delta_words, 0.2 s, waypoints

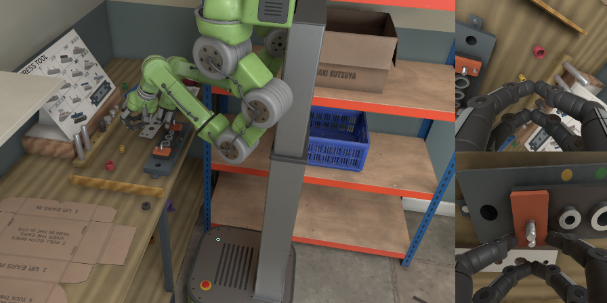R -220 921 1355, -23 97 4, -20 -1 -98, 26, tips 18 -20 146, 18 22 146, -18 4 144, -18 -4 144. L -289 765 1124, -41 88 25, -90 -34 -28, 0, tips 18 10 146, 18 -3 146, -18 -6 146, -18 7 146. Base. Camera 985, 2 62 79, 100 -3 0

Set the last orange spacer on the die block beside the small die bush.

R up 1 tipaway 0 close 15t500514491i500472483m500460468r500541467 L right 0t500498500i500504499m500504498r500497499 B500500500
